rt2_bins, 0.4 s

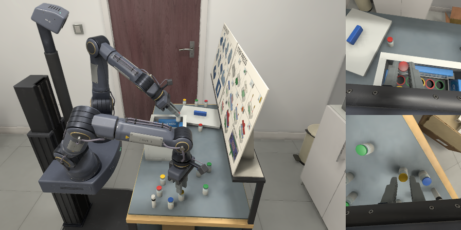R 538 -340 79, -1 0 -100, -50 -87 0, 24. L 500 65 161, 67 4 -74, 6 -100 0, 19. Base. Camera 559 -954 774, -7 85 -52, 100 7 -2

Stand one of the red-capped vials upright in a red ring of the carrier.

0 128 128 128 128 128 128 200 115 127 92 128 128 132 255 128 128 128
